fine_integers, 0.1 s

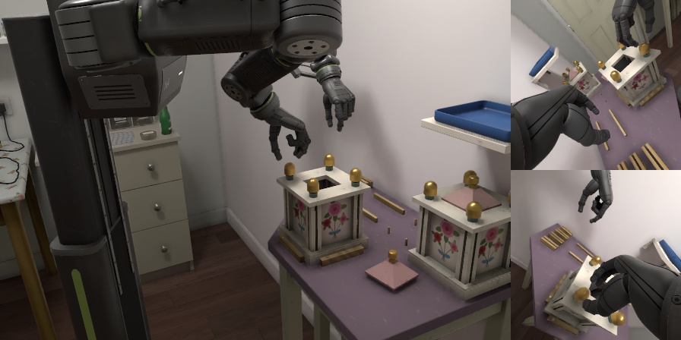R 347 53 214, 0 -2 -100, 93 38 -1, 31, tips 12 18 104, 20 61 105, 5 61 105, -8 34 55, -18 33 50. L 468 231 222, 0 0 -100, -42 91 0, 19, tips 13 -17 105, 13 -60 105, 5 -36 62, -8 -33 55, -18 -33 50. Base. Camera 352 -877 555, -8 92 -37, 100 6 -6
34651,5274,21360,17518,26014,-251,3059,1217,1771,10423,2001,6066,10467,529,6115,10503,-802,3425,5498,-1765,3308,5022,46764,23064,22192,-6795,30661,-29,1879,1310,-1675,10460,1305,-5995,10529,525,-3632,6182,-798,-3340,5498,-1798,-3287,4990,0,0,0

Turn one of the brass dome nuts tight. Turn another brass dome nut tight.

34645,5285,21352,17519,26010,-255,3344,1217,1471,10523,1901,6565,10667,529,5815,10303,-800,3418,5432,-1746,3310,5036,46756,23070,22188,-6797,30659,-26,1065,1310,-2375,10360,1305,-5195,10429,525,-3632,6082,-798,-3440,5398,-1798,-3287,4890,6,5,1
